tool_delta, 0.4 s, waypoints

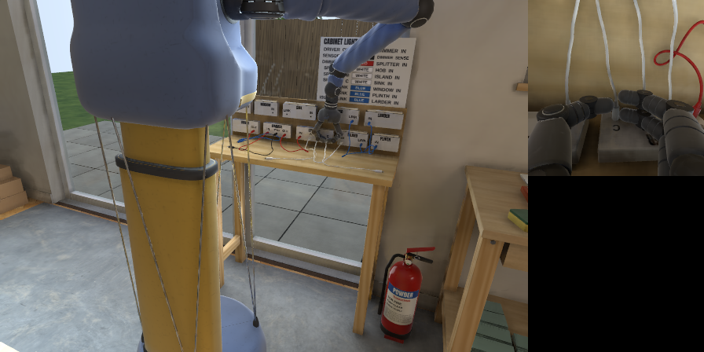R 318 479 1686, -2 99 15, -91 -8 40, 6, tips 0 -15 159, 15 12 159, -15 16 159. Camera 1377, 1 37 93, 100 -1 0

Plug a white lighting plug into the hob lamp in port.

R515506477499501493515t500493500i500509501m500505501
